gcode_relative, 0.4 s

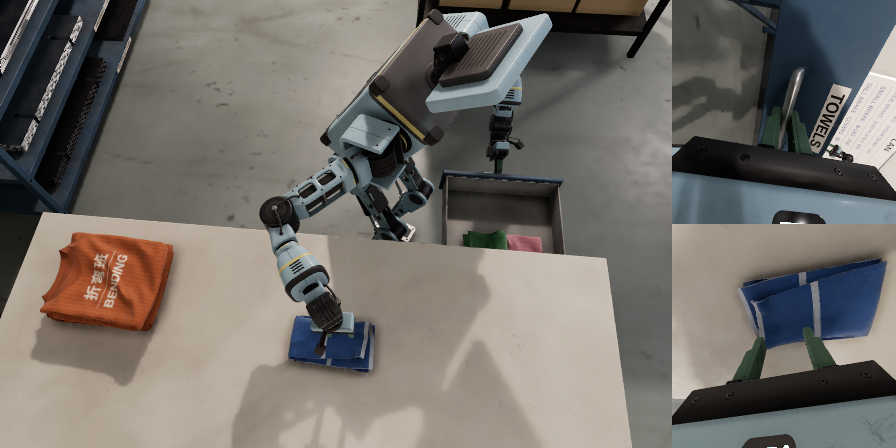R 227 -699 942, 15 9 -99, -86 -48 -17, 52. L 346 190 684, 46 -83 -33, 16 -29 94, 12. Base. Camera 480 -1023 2418, -28 36 -89, 83 56 -3

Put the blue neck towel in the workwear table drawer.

T1 G91 G1 X-61.1 Y-42.8 Z-15.8 A0.7 B-1.7 C0.1 S52.4
T2 G91 G1 X0.0 Y0.0 Z0.0 A0.0 B0.0 C0.0 S6.1
